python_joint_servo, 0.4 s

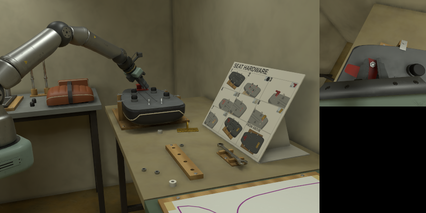R joints -16 58 -9 57 -14 28 32, 852 123 123, 65 -9 -76, -13 -99 1, 19. Torso joints 507. Base. Camera -273 -1050 418, 70 67 -25, 68 -73 -4
arm.servo_j([-0.287, 1.009, -0.161, 1.000, -0.249, 0.483, 0.563])
arm.gripper.move(0.019)
torso.move(0.507)
base.move(0.000, 0.000, 0.000)

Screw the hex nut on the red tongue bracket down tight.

arm.servo_j([0.141, 1.061, 0.504, 0.988, -0.248, 0.501, -0.333])
